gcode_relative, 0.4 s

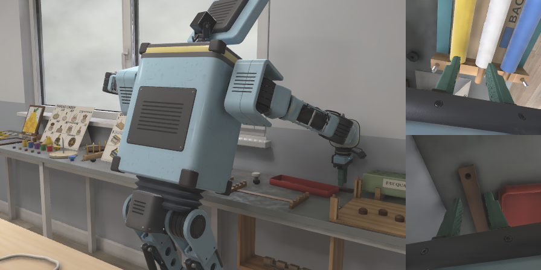R 621 -355 803, 6 0 -100, -100 0 -6, 34. L 401 363 933, 0 0 -100, -100 3 0, 40. Base. Camera -1101 -873 1274, 80 58 -16, 59 -81 1

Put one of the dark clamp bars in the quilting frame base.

T1 G91 G1 X1.4 Y30.1 Z-9.5 A-0.4 B-0.3 C0.5 S34.0
